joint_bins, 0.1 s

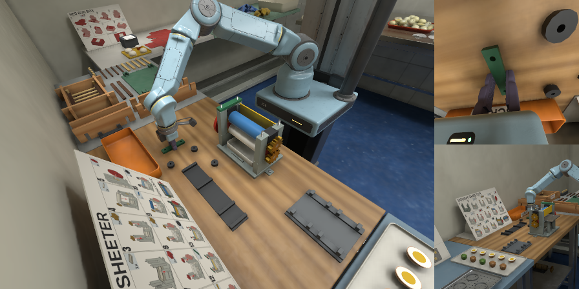R joints 33 63 41 86 -65 60 11, 642 -95 13, 0 -1 -100, 3 100 -1, 19. Torso joints 539. Base. Camera 815 449 539, -41 -59 -70, -78 62 -6

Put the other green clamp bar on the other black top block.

129 126 129 129 129 129 127 0 128 128 128 128
